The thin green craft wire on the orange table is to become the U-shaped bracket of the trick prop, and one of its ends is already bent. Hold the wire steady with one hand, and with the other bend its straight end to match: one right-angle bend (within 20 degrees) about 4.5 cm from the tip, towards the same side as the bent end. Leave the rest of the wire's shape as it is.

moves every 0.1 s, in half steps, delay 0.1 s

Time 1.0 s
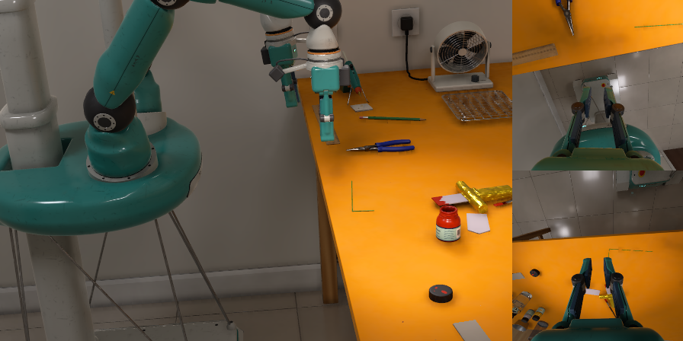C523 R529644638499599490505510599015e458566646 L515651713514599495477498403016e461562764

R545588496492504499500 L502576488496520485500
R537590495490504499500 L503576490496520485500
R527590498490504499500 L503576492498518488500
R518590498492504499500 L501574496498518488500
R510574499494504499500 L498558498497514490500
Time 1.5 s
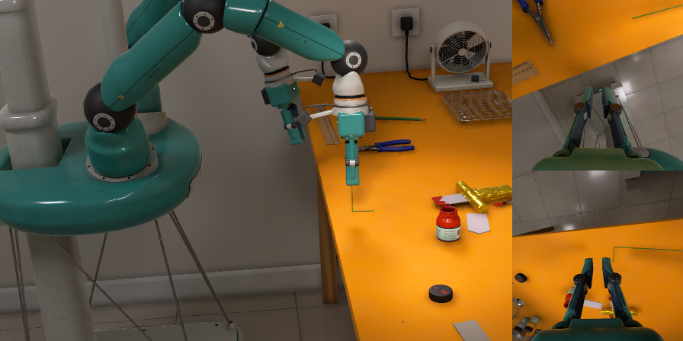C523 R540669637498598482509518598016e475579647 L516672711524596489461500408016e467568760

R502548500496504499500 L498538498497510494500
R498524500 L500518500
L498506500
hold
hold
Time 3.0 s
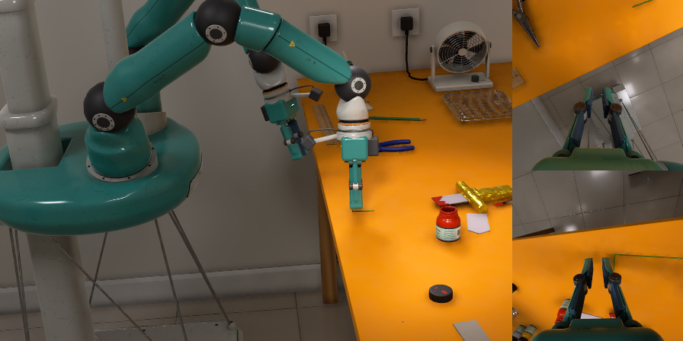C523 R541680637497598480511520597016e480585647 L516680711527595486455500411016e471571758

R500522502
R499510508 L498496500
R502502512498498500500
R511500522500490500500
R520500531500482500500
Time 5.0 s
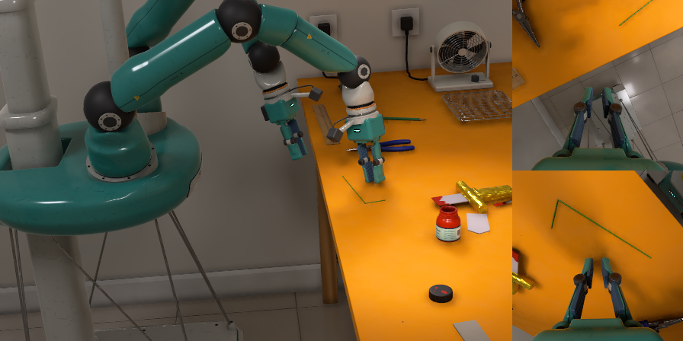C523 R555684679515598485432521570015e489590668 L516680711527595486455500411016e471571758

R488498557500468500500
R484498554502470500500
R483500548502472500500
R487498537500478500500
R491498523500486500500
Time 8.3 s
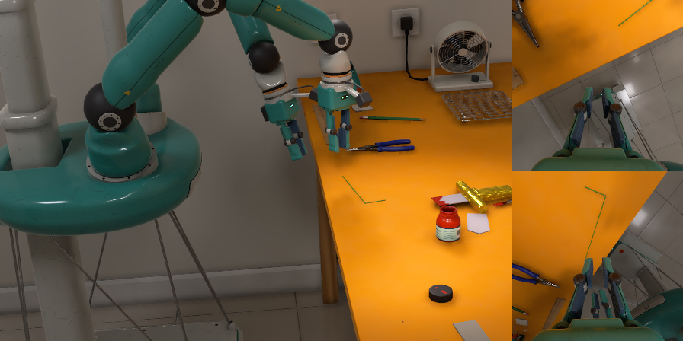C523 R537663677500600500416500446016e474574660 L516680710527595486455500411016e471571758

hold
R501498496500506500500
R503498490498514498500 L498496498
R506500485499524496500 L498494498
R507502479499532496500 L500492498
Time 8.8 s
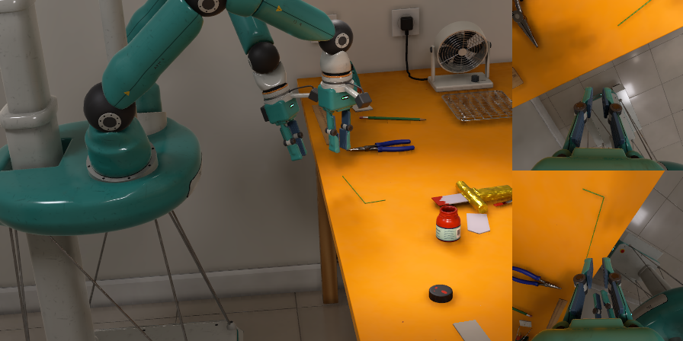C523 R537663676501600500413500450016e474574659 L516680710527595486455500411016e471571758

R509502477499538496500 L500492498
R511502477499538496500 L499492496
R509504477497538495500 L498492498
R509504475497538495500 L500492498
R509504477499538496500 L501492496
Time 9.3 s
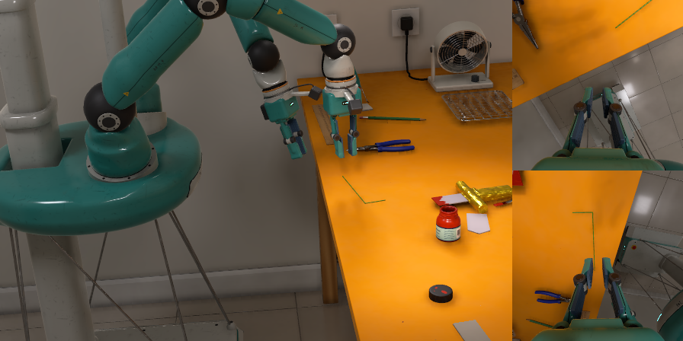C523 R540665670504600497402503481016e475575657 L516678709527595486455500411016e470571758

R509504477499538496500 L499492496500502500500
R509504475497538495500 L499492496
R509502475497538494500 L501492496
R509502477499538494500 L501494496
R509504477499536496500 L499494496
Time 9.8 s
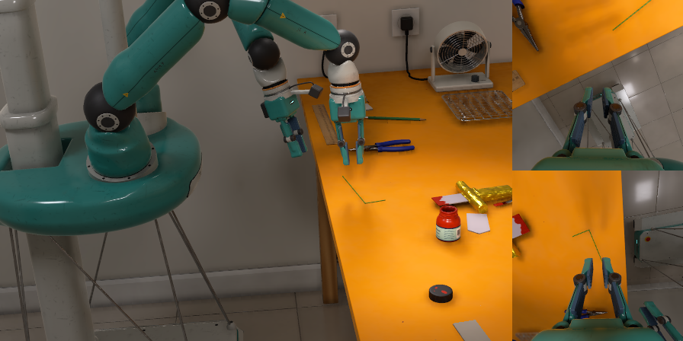C523 R543667663507600493402508517016e476576656 L516677708527595486454500411016e470571757

R509506477499536496500 L499496496
R509506477497538495500 L501496496
R509506477497538495500 L499500496
R509506479499538496500 L498502498
R509506479499538496500 L498504498
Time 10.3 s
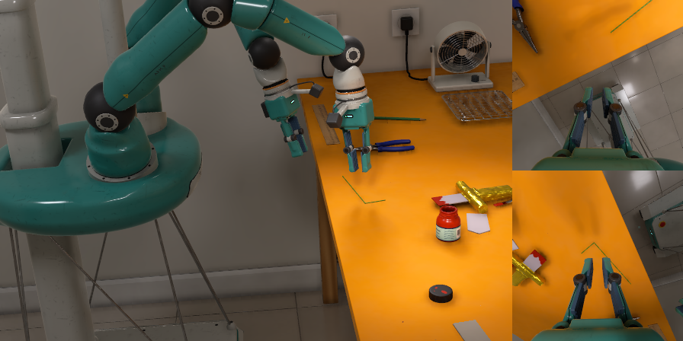C523 R546669657508599489414512549016e477579654 L516677707527595486454500411016e469571757

R509508477497538495500
R507510477497538495500 L500502498
R507510479499538494500 L500504498
R509510479499536494500 L498504500
R509512481497536495500 L498502500
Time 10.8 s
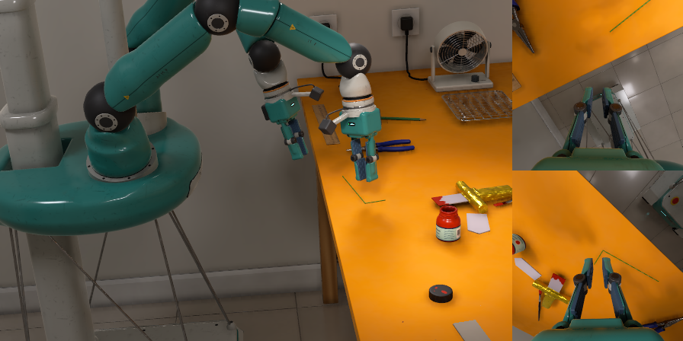C523 R548672651507599485437516576016e480582653 L516678707527595486454500411016e470572756

R506514483497538495500 L500502500
R504514482499538496500 L500504500
R504516484499536496500 L498504500
R503516490499534496500 L498502500
R501514496499526496500 L498500500
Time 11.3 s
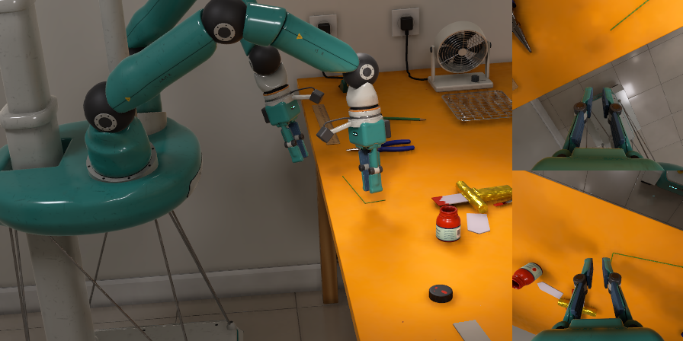C523 R550676646505598481468519593016e483587652 L516680706527595486454500411016e471572755

R500508498498516498500 L500500500
hold
R500498500500502500500
hold
hold
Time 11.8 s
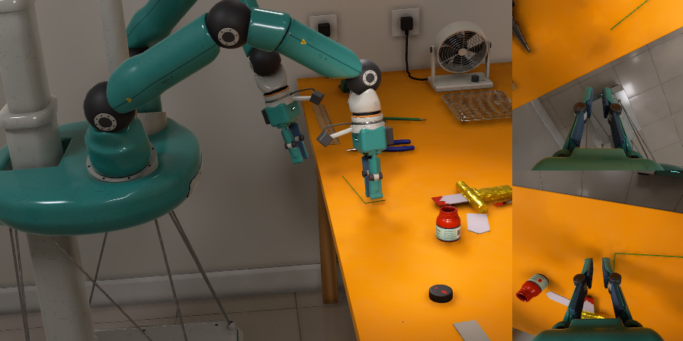C523 R551679646504598480481521596016e484589653 L516680706527595486454500411016e471573755

R498512500
R498524498
R498528498 L498498500
R500520498
R500510500
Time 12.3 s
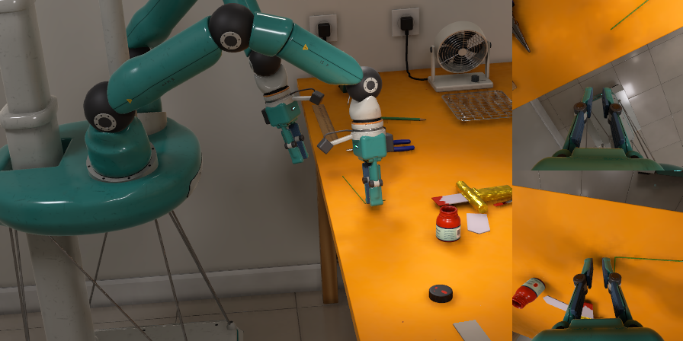C523 R551683645504598480481521596016e486591652 L516680706527595486454500411016e471573755

hold
hold
R497504508
R498506516
R504504529500492500500
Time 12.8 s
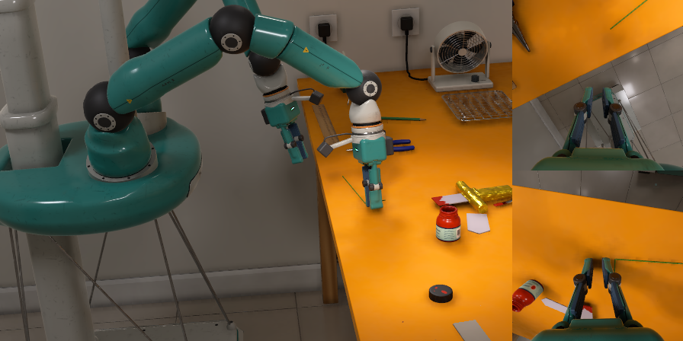C523 R550684646504598480481521596015e486591652 L516680706527595486454500411016e471573755

R511502540500480500500
R515500551500472500500
R518500557500468500500
R518500559500464500500
R514498560500464500500
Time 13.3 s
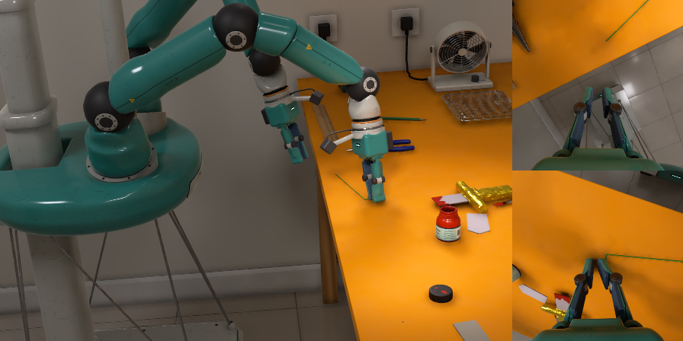C523 R553685656508598481464521591014e488591658 L516680706527595486454500411016e471573755

R508498562500464500500
R504498561500464500500
R501500563500464500500
R498500562500466500500
R494500562502466500500
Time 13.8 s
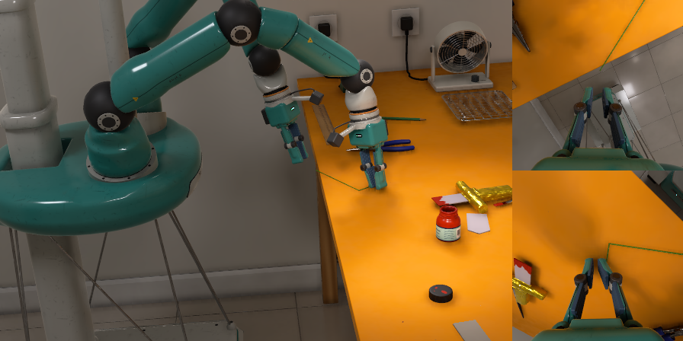C523 R556685673513598484436521574014e489591665 L516680706527595486454500411016e471573755

R488498561502466500500
R484498556500466500500
R483498552500468500500
R486498541502476500500
R491498523502486500500
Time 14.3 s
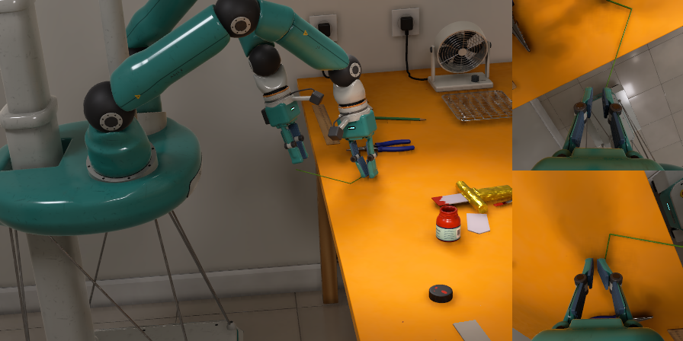C523 R553685688518598489416521551013e488588671 L516680706527595486454500411016e471573755

R497492510500494500500
R500486502500496500500
R502480498500492500500
R499478496502486502500
R495472493501476506500
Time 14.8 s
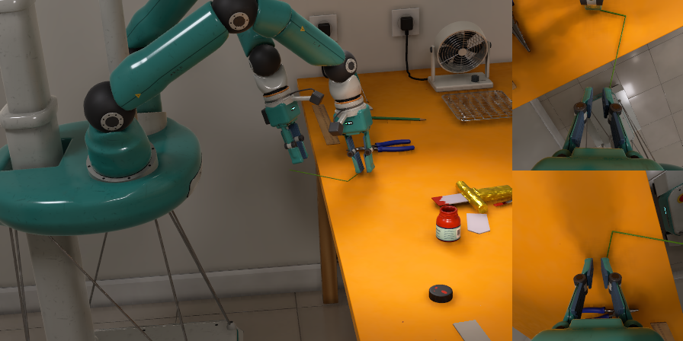C523 R552683691518598491412521543015e486586672 L516680706527595486454500411016e471573755

R489468490499468508500
R486466488499466508500
R484468486499466506500
R484470484499464506500
R482470483501464508500
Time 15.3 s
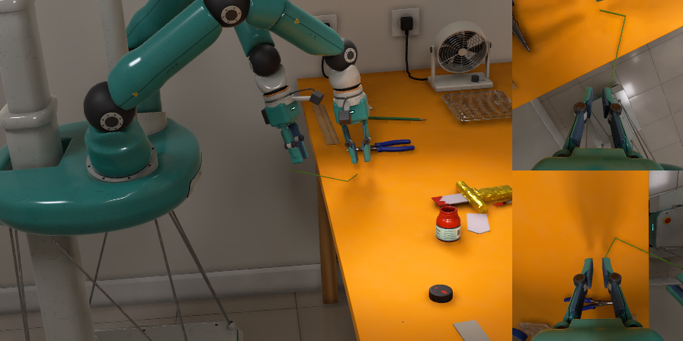C523 R549675689515599495403515517016e483581669 L516680706527595486454500411016e471573755

R480472483501466508500
R480472481499466508500
R480474481499464508500
R480474481499464508500
R479476479499466508500
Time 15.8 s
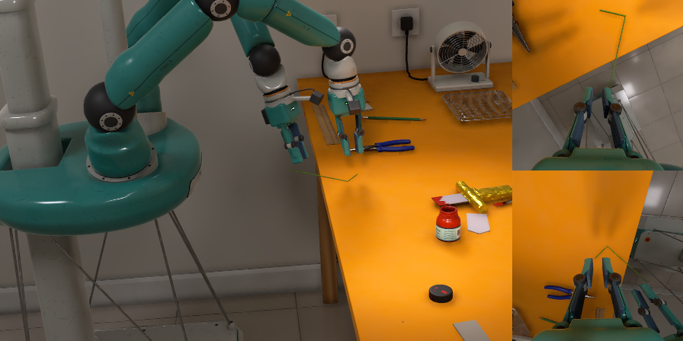C523 R544668684509600499402508484016e479577664 L516680706527595486454500411016e471573755

R479476479501466508500
R477480479501464508500
R477482479499466508500
R482490483499474506500 L500496500
R489498490499482504500 L502496500500502500500
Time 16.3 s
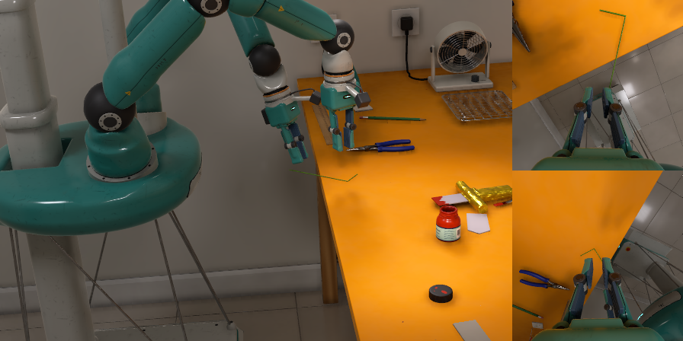C523 R539663678502600500411502454016e475574661 L516680706527595486454500411016e471573755

R493500495
hold
hold
R500498500
hold
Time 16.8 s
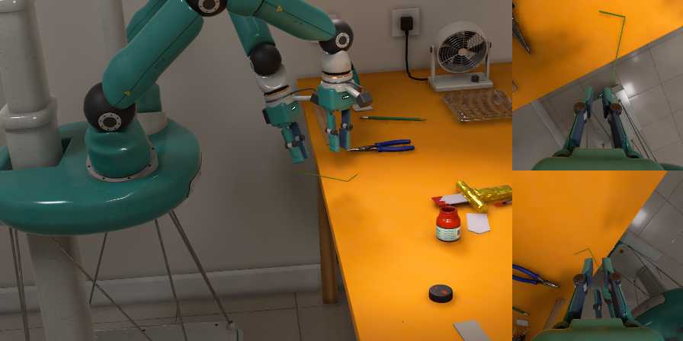C523 R537663677500600500415500447016e474574660 L516680706527595486453500412016e471573755

hold
L491498489500508498500
L485500480500516498500
L485506478500518500500
L489512480500516500500
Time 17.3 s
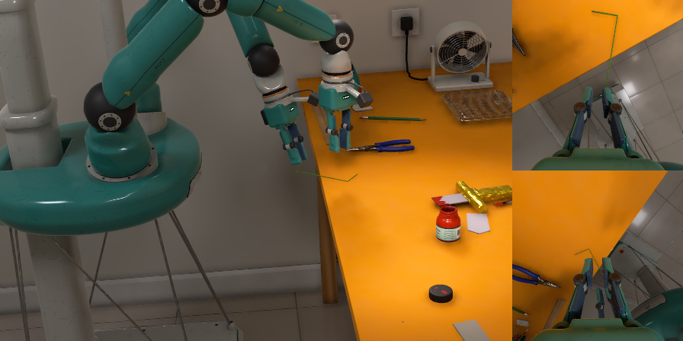C523 R537663677500600500415500447016e475574660 L515681704527595484448500414016e471573754

L492518487500510500500
L495522493
L498522500
L500518500
L498510500
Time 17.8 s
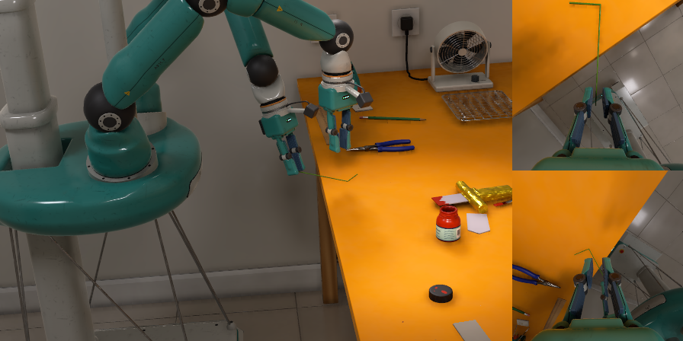C523 R537663677500600500415500447016e475574660 L513686701525595482442500419016e473576751

hold
L500496502500502500500
L500496502500502500484
hold
hold
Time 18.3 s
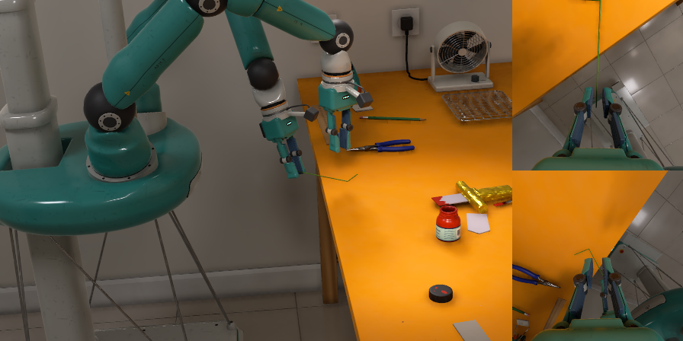C523 R537663677500600500415500447016e475574660 L513688701525595482441500419016e474577751

hold
R501496504500498500500 L500492500
R511490524500490500500 L508466503500510500500
R518490545500482500500 L517442510500522500500
R516514543500478500500 L531442522500528500500
